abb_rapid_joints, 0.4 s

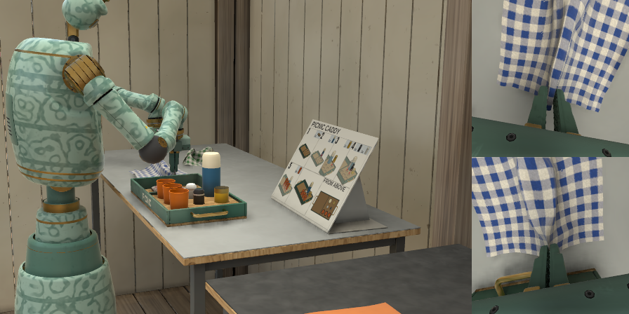R joints 44 13 -55 103 92 -134 22, 405 -28 59, 0 11 -99, 100 2 0, 2. L joints 62 53 -77 114 97 -93 -2, 405 211 60, 0 -14 -99, -100 -2 0, 11. Torso joints 340. Base. Camera -256 -2318 556, 36 91 -19, 93 -37 0
T_ROB_R: MoveAbsJ [43.6,12.9,-55.1,102.6,92.3,-134.1,22.5], vmax, fine, tool0;
T_ROB_R: g_MoveTo 2.0;
T_ROB_L: MoveAbsJ [61.9,53.1,-76.8,114.3,96.8,-92.7,-2.0], vmax, fine, tool0;
T_ROB_L: g_MoveTo 10.7;
Set_torso [340.3];
Set_base [0.0,0.0,0.0];

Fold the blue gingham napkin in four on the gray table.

T_ROB_R: MoveAbsJ [50.6,13.2,-55.9,102.0,101.1,-137.3,27.2], vmax, fine, tool0;
T_ROB_R: g_MoveTo 0.5;
T_ROB_L: MoveAbsJ [67.2,52.8,-75.9,113.9,103.8,-97.4,-0.5], vmax, fine, tool0;
T_ROB_L: g_MoveTo 5.4;
Set_base [0.0,0.1,0.0];
